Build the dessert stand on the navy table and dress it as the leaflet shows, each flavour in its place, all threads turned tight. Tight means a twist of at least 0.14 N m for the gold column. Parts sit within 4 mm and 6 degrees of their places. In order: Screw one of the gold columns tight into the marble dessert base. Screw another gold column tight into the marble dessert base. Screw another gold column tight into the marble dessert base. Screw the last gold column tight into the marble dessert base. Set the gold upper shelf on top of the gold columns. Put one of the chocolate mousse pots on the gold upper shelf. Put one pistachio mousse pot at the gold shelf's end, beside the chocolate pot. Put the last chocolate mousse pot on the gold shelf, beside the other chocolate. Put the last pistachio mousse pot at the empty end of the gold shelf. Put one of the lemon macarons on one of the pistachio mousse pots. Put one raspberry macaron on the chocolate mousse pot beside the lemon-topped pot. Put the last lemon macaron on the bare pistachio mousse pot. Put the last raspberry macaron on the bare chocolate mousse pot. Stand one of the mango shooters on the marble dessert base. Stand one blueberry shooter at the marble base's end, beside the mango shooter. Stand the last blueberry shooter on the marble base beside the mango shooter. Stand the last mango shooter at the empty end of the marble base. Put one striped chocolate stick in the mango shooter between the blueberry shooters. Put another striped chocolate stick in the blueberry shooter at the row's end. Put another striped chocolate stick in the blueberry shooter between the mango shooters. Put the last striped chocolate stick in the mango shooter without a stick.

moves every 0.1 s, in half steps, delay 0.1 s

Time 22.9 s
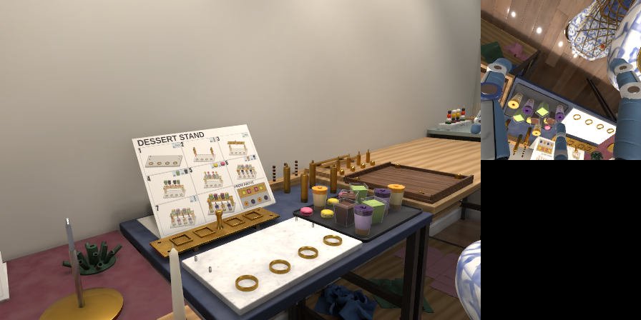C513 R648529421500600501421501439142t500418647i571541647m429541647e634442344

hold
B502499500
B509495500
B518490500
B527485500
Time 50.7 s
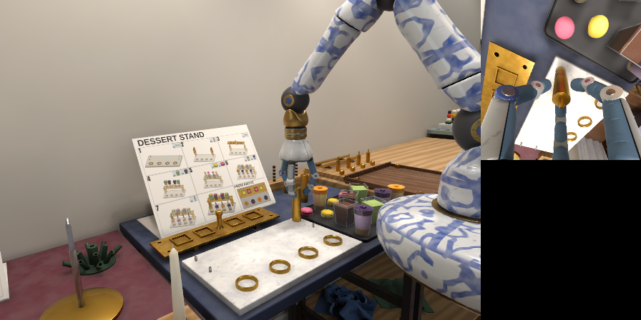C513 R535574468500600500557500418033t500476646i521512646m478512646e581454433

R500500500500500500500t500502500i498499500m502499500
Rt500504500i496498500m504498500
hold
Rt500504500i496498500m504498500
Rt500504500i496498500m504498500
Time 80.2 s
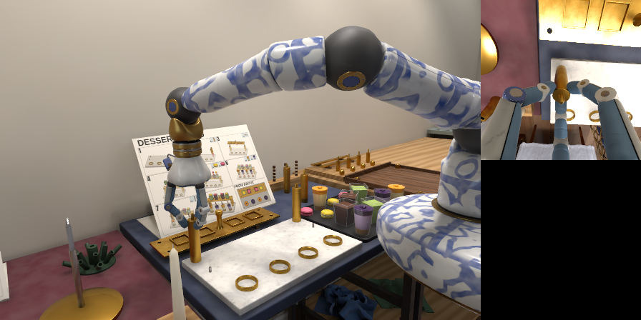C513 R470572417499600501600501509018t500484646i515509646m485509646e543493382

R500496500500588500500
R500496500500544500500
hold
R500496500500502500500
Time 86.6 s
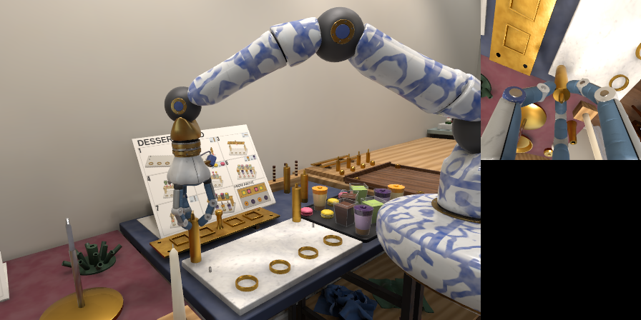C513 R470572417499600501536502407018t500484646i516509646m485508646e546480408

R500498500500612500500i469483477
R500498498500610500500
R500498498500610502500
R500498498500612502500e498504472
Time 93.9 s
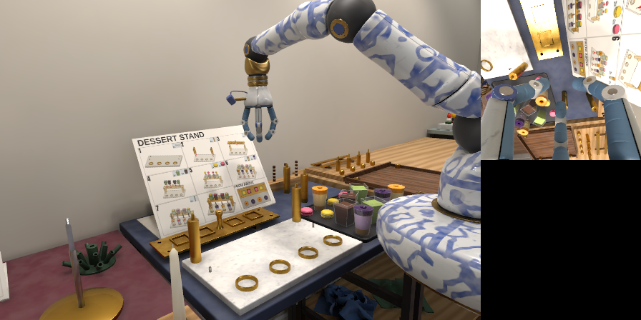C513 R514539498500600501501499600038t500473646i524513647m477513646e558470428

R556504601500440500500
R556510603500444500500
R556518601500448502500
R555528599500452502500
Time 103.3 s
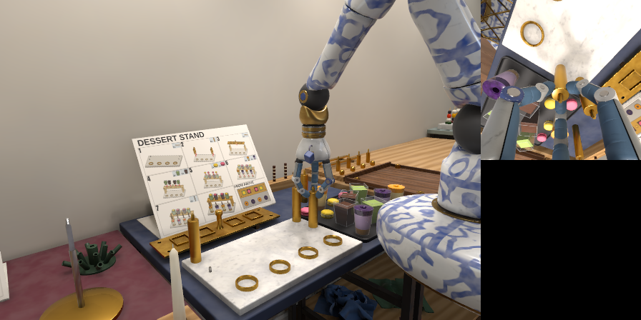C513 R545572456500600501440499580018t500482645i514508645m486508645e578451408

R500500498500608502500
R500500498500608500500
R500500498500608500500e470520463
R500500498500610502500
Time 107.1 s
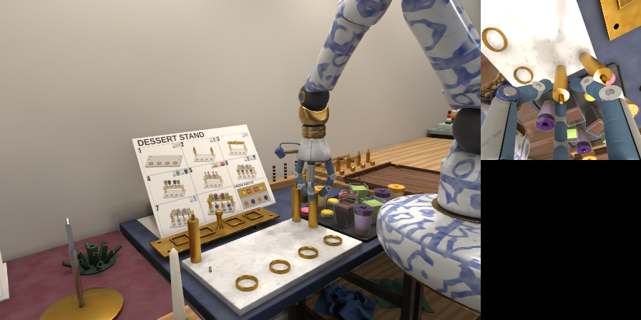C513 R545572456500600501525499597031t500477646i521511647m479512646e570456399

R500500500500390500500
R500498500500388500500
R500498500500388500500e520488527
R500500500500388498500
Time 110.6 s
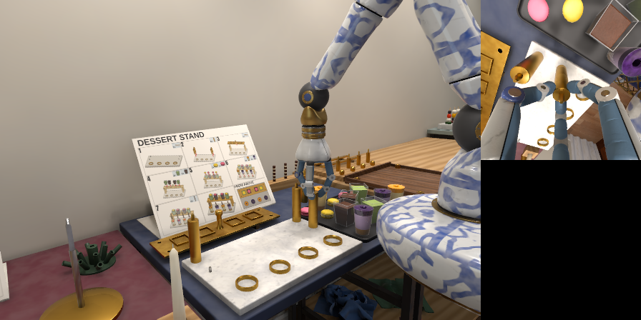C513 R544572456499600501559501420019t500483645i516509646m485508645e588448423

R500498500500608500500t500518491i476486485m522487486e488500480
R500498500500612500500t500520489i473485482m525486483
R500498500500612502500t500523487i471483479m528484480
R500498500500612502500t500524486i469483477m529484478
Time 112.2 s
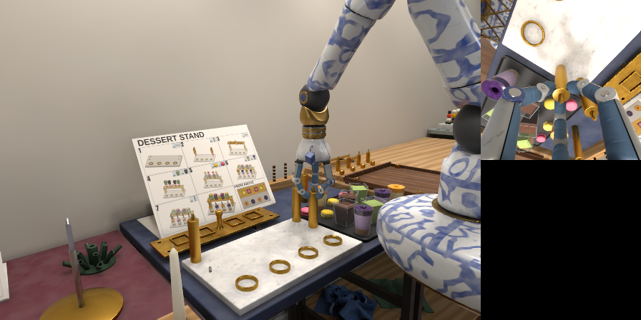C513 R545572456500600501449499586018t500483646i515509646m485508645e575452406

R498496500500612500500i471483478m530485478
R498496500500610502500e474518463
R498496500502610502500
R498496500502612500500
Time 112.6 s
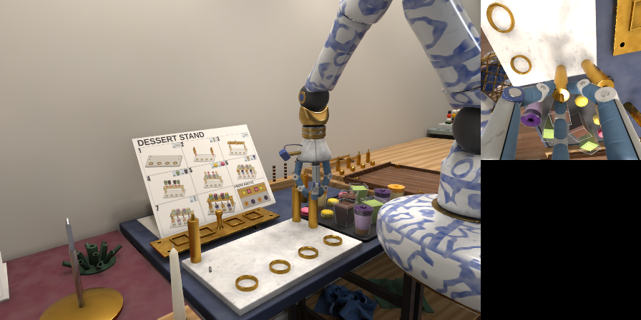C513 R545572456499600501527500596018t500483646i515509646m485508645e570456399

R498496500500612500500
R498496500500612502500
R498496502500614502500
R500496502500612502500e468538462
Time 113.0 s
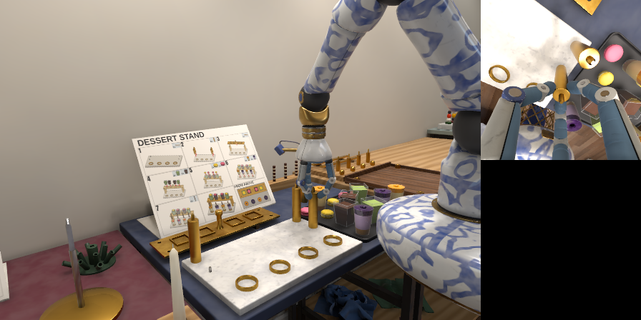C513 R545572456500600501583500556018t500484645i515509646m485508645e565460393

R500496502500612500500
R500496502500612500500
R500496502500612500500
R500496500500612502500
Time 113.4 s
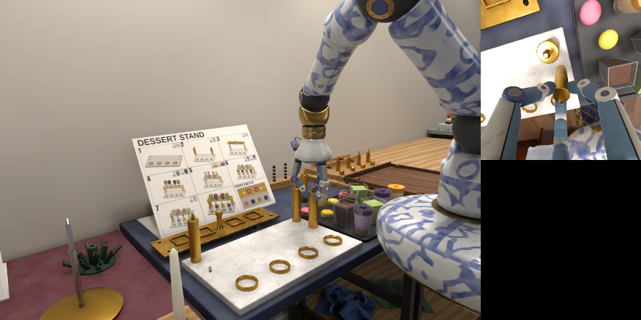C513 R545572456499600501595501468018t500484645i515509646m485508645e557470385

R500496500500614502500e472544473
R500496500500606500500
R500496500500566500500
R500496500500526500500
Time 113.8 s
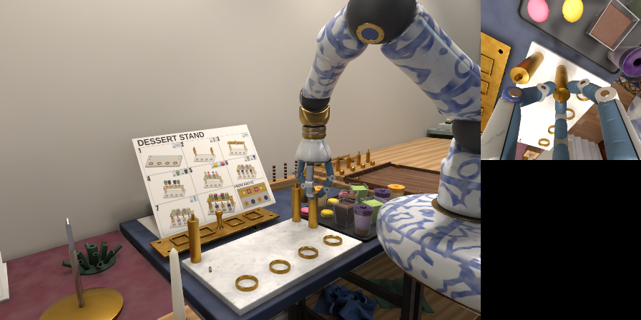C513 R545572456500600501552501415018t500484645i516509646m486508645e553477381

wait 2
Rt500518490i476486485m523488485
Rt500506497i491495496m509496496
Rt500499500i501500500m499500500
R500496500500490500500t500499500i501500500m499501500
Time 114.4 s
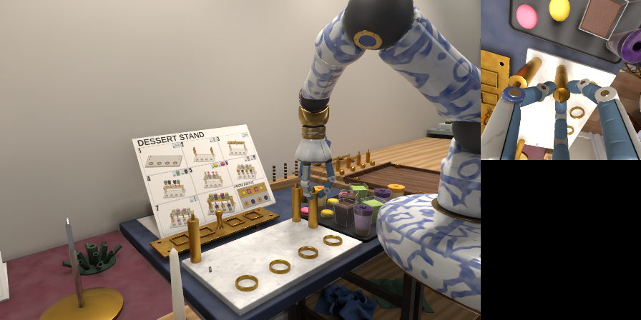C513 R545572456500600501542501409019t500483646i516509646m486509646e552478380

R500498500500454500500t500499500i501501500m499501500
R502498500500414500500t500498499i501501499m499501499
R502498500500392500500t500496500i502501499m497502500e525462521
R502500500500390498500t500497500
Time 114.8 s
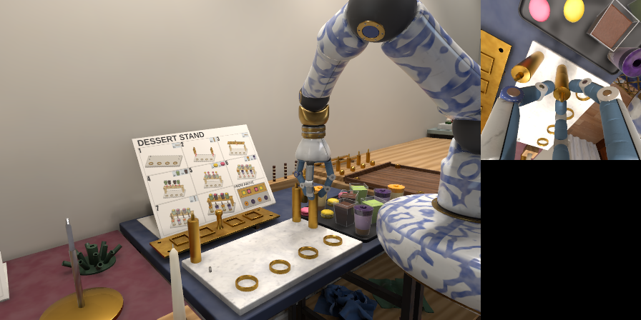C513 R545572456499600501569501427024t500481646i518511647m483510646e555474382

R500500500500388498500m498501500
R500498500500388500500t500499500m498501500
R500498500500388500500t500498501
R500500500502390500500i501500501m498501501
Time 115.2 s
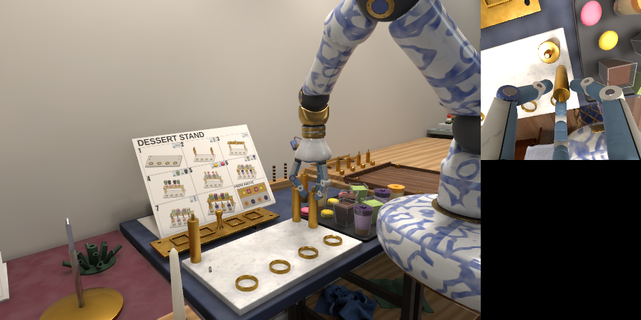C513 R545572456499600501600501499029t500478646i520512646m481511646e560466388

R500500500502388500500e529470531
R502498500500388498500t500499500
R500498500500388498500
R500500500500390500500
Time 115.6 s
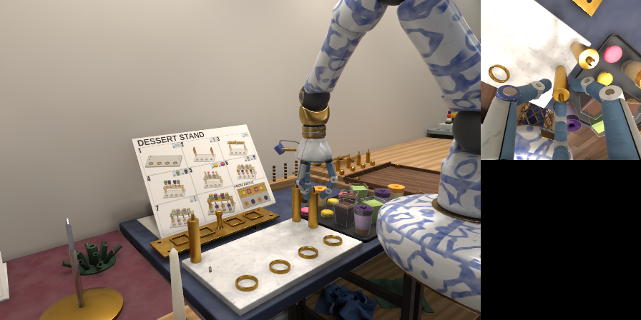C513 R545572456500600501562499579032t500476646i521512647m479512647e568457397

R500500500500390500500
R500498500500390500500e524482530
R500498500500390498500
R500500500500388498500
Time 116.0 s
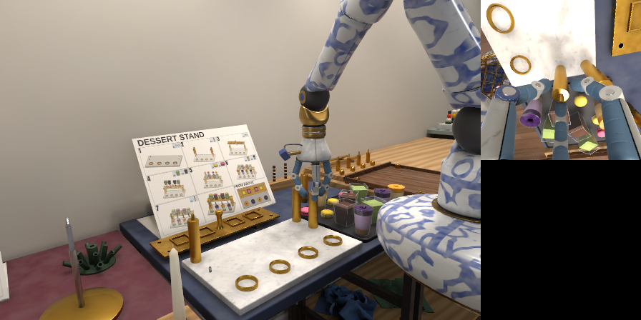C513 R545572456499600501486499599033t500476646i521512647m479512647e574453404

R500500502500390500500
R500500500500390500500
R500498500500388500500
R500498500500388498500e517494521
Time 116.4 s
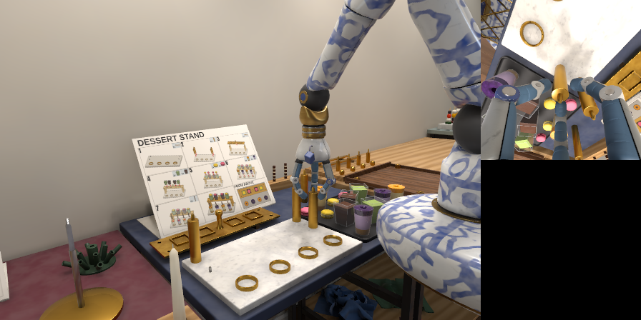C513 R544572456499600501419499559033t500476646i521512647m479512647e579450410

R502500500500390498500
R500500500500390498500
R500498500500388500500
R500500500500388500500
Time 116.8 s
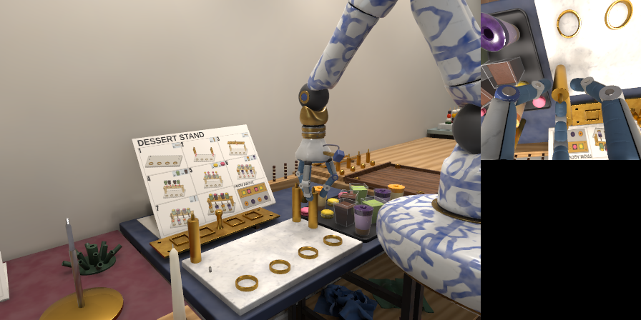C513 R545572456500600501400500492033t500476646i521512647m479512647e581450414

R500500500500388500500e509496514
R500500500500388498500
R500500500500388498500
R500498500500390500500
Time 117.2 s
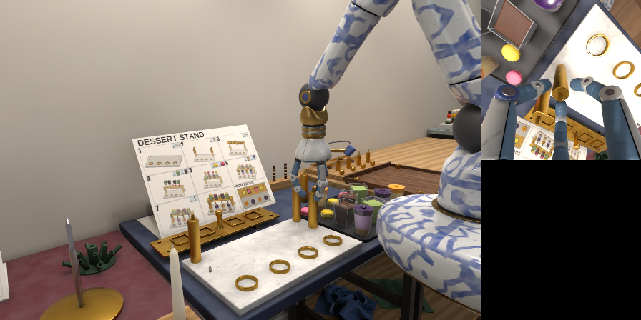C513 R544572456499600501437501422033t500476646i521512647m479512647e584449417

R500498500500388500500
R500500500500388500500
R500500500500388500500
R500498502500396500500e508500509
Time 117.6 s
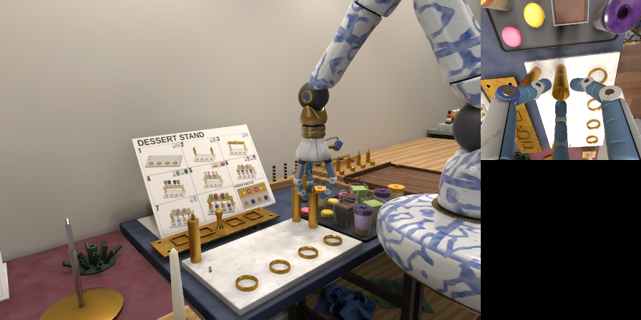C513 R544572456500600501513501401033t500476646i521512647m479512647e587448421

R500498500500434500500
R500500500500474500500
hold
hold
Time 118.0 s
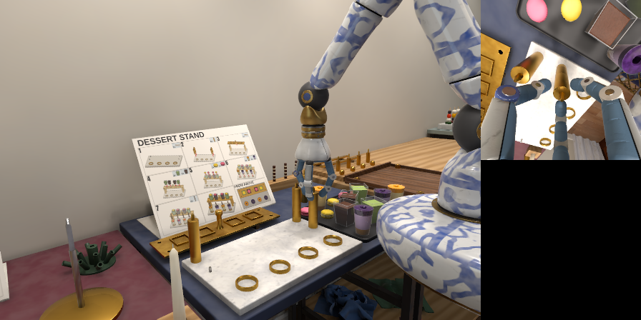C513 R544572456499600501559501419033t500476646i521512647m479512647e588448422

Rt500502500i497499500m503498500
Rt500504500i495497500m505497500
Rt500504500
Rt500504500i495497500m505497500
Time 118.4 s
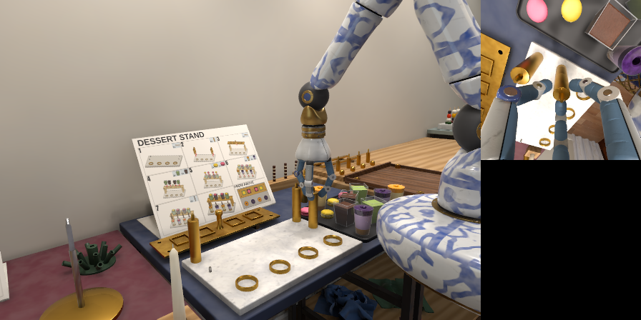C513 R544572456499600501559501419027t500478646i518510647m482510647e588448423

Rt500504500i499500499m505497499
Rt500504500i499500499m501500499
Rt500501500i497498499m502499499
Rt500509496i484491493m514492493
Rt500518490i473484483m526485483
Rt500521488i470483480m529483480
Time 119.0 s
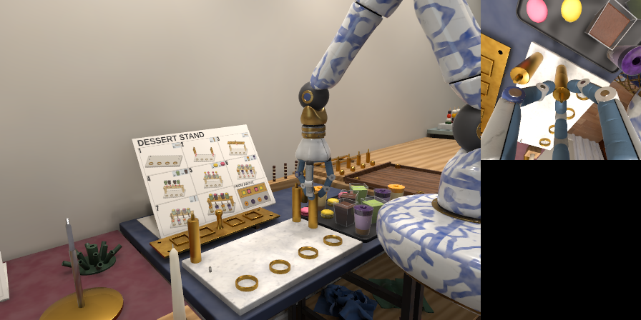C513 R545572456499600501559501419019t500483646i516509647m485509646e588448423

R500498500500508500500t500517491i475487485m524486485
R500498500500544500500
R500498500500584500500
R500498500500606500500t500518490i474486483m525486483
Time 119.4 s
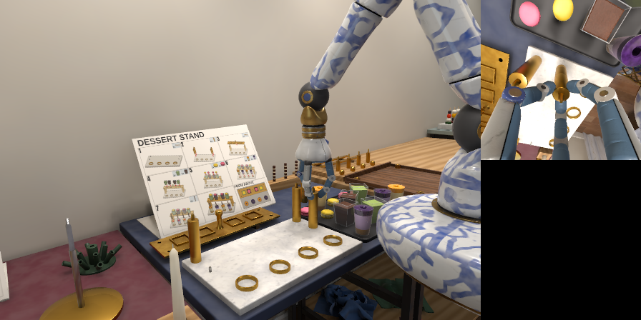C513 R545572456500600501541501409019t500483646i516509647m485509646e587448422

R500498500500612500500t500520488i471485480m527484480
R500498500500610500500t500523487i469483477m530483478
R500498500500610502500t500524485i467483475m531482476e488502480
R500498500500610502500
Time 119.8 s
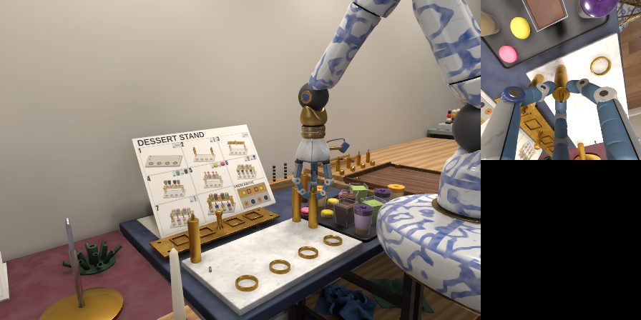C513 R545572456500600501463501407018t500483646i516508647m486509646e585449420

R500498500500612500500
R500498500500612500500
R500498498500610500500
R500498498500610500500e485504477
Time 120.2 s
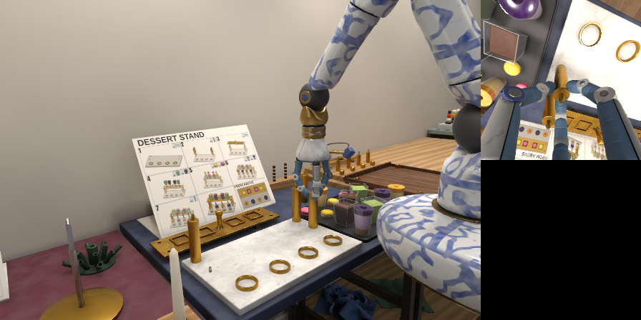C513 R545572456499600501407500462018t500483645i515508646m486508646e583449416

R500498500500610500500
R500498500500610500500
R500498500500612500500
R500498500500612500500e482508471
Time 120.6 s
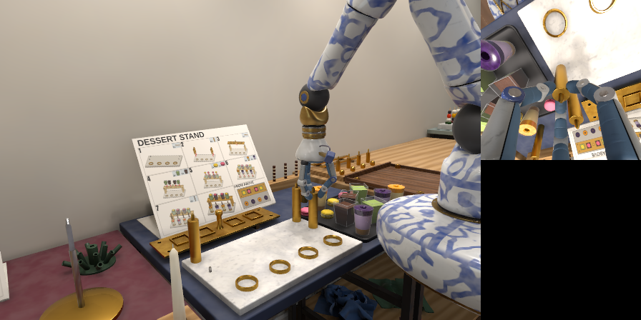C513 R545572456499600501408499540018t500483645i515508646m485508646e580450412

R500498498500610500500
R500498500500610500500
R500498500500610502500
R498498500502610502500e474514464
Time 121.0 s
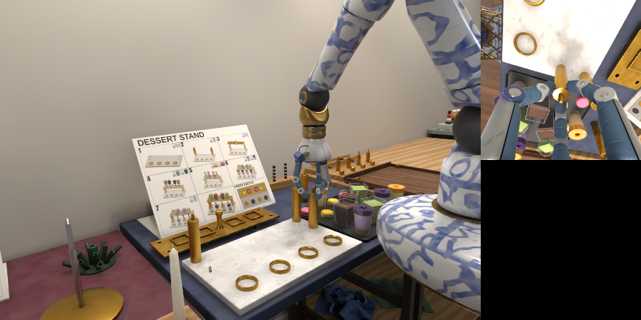C513 R545572456500600501465499594018t500483645i515509646m485508646e576452406

R498496500500612500500
R498496500500610500500
R500498500500610502500e472524463
R500496500500610502500
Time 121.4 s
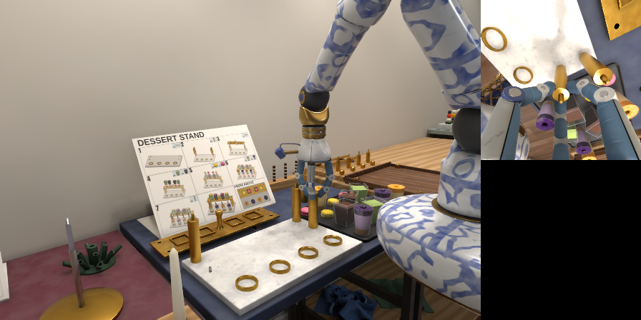C513 R545572456500600501543499590018t500483645i515509646m485508646e570456399

R498496500500608500500
R498496502500598500500
R500496500500588502500
R500496500500578502500e478526474
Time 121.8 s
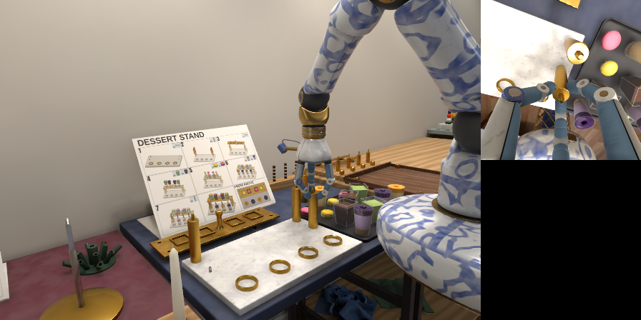C513 R545572456500600501593500537018t500483645i515509646m485508646e564462392

R500496502500570500500
R498496500500562500500
R500496502500556502500
R500496500500552502500
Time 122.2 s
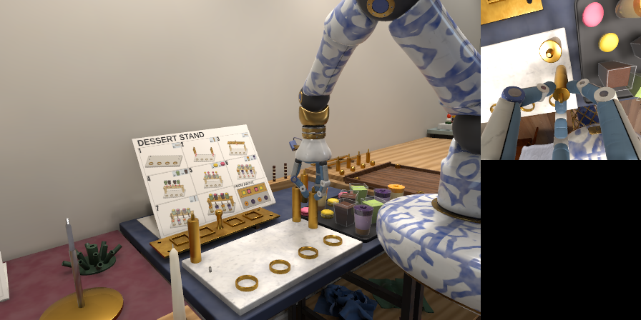C513 R545572456500600501599501488018t500483645i515509647m486509646e560467387

R500496500500548500500
R500496502500544500500
R500496502500542500500
R500496502500538500500
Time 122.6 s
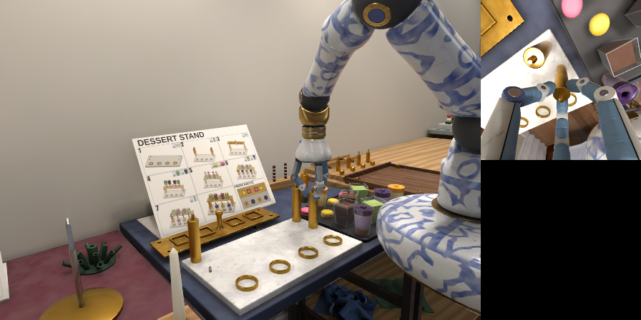C513 R545572455500600501590501456018t500483645i517507647m487510646e557470385

R500496502500534500500t500523487i465486476m528479477e490516490
R501496504500534502500
R503496504500534502500i463488475m525477477
R503496504500534500500
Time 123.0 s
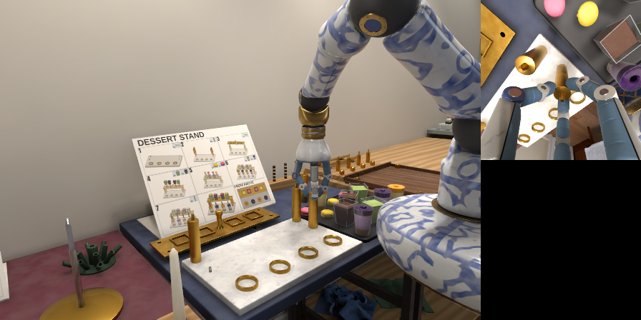C513 R544572455499600501576501435018t500484645i519506647m489511646e555473383

R503496504500534500500i462489475m525476477
R502496502500534500500
R502496502500534500500i461491474m524474477
R502496502500534500500i461493475m523472477
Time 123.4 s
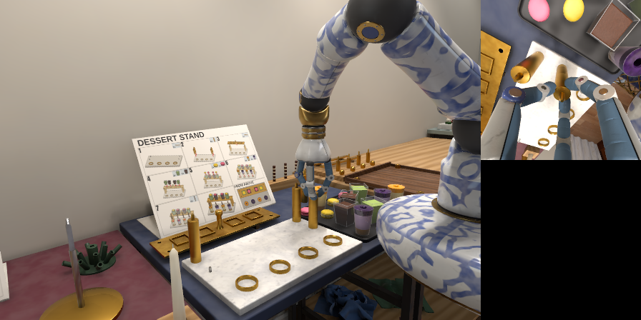C513 R545572455500600501558501418018t500484645i519504647m490513646e554476381

R502496502500532500500
R502496502500520500500t501522487i460494475m522470477e495510495
hold
Rt501523487i460496475m521468476
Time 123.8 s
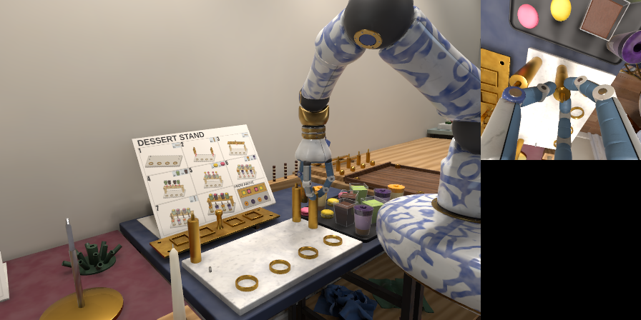C513 R545572456500600501543501410018t500484645i518503646m490514646e552478380

Rt501523486i460498475m521467475
hold
Rt501523486i460499475m521466475
R500496498500498500500t501512494i478495488m516482488
R500496498500488500500t500500501i500499500m501500500
R500496500500478500500t500499500i501500500m500501500
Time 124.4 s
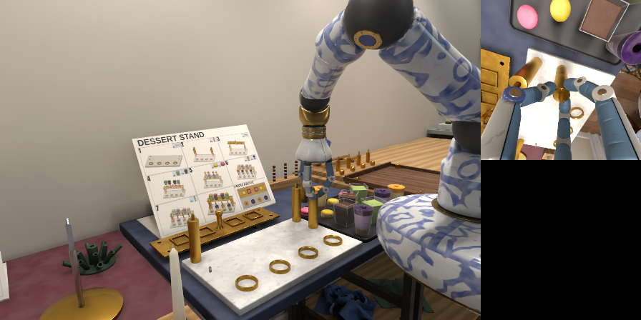C513 R545572456500600501544501410018t500484645i517503646m489514646e552478380

R500498500500468500500t500499500i501501500m499501500
R500500500500458500500t500499499i501501499m499500499
R500500500500450500500t500498499i501501499m498500499
R500498500500460500500t500494500i504505499m493500499
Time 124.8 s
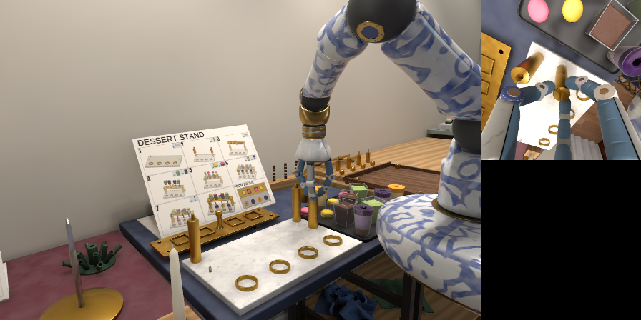C513 R545572456499600501563501422024t500481646i520505647m487515647e554475382

R502498500500480498500i503507500m492499500
Rt500497501i501506500m494498500
R500500500t500499501
Rm499498500
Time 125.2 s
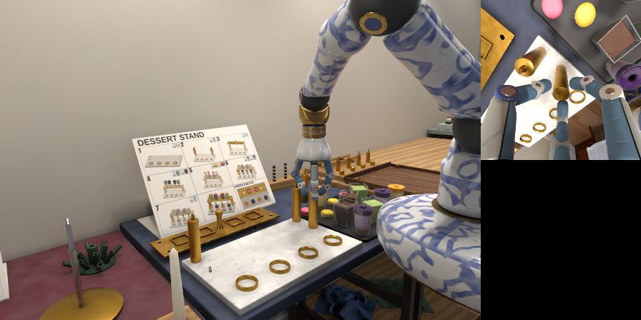C513 R545572456500600501576501435033t500476646i522511646m480514646e555473383

R500484502500498500500i499501500e505498493
R501456504e514488489
R501434516500488500500e520476500
R504424538500476500500
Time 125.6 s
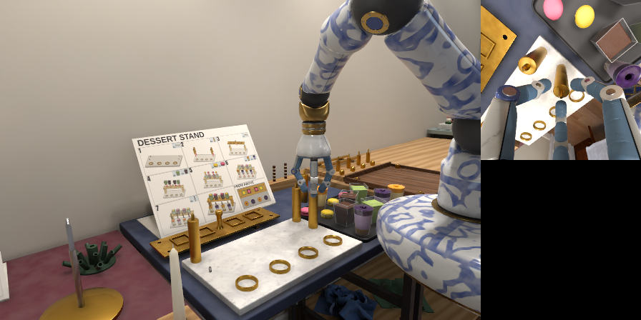C513 R545568456500600501577501436033t500476647i521512646m479512646e557472382

R507430564500454500500
R509442584500430500500
R510454596500412498500
R510466596500402498500
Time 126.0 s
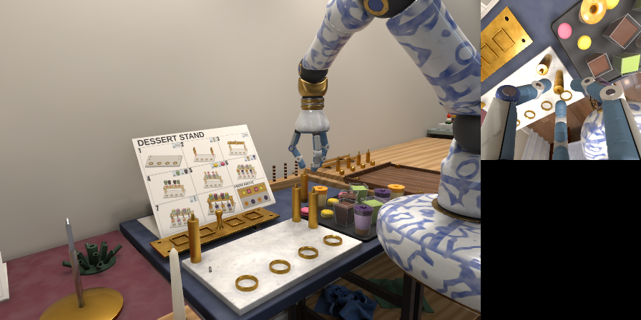C513 R546554468499600501593501464033t500476647i521512646m479512646e561464392

R509476592500398500500e517482591
R510484590502396502500e516492587
R508490590502396502500e513498585
R509496592502394500500e512506587
